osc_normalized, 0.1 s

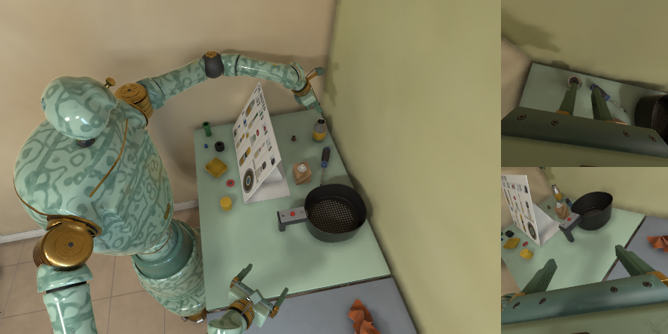R 518 -208 197, 38 76 -52, 89 -46 -2, 110. L 670 464 234, 53 15 -83, 28 -96 1, 27. Base. Camera 567 -420 1071, -13 56 -82, 99 11 -8

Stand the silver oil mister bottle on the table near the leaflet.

[0.000, 0.000, 0.000, 0.000, 0.000, 0.000, -1.00, 0.000, 0.000, 0.000, 0.000, 0.000, 0.000, 0.50, 0.000, 0.000, 0.000]
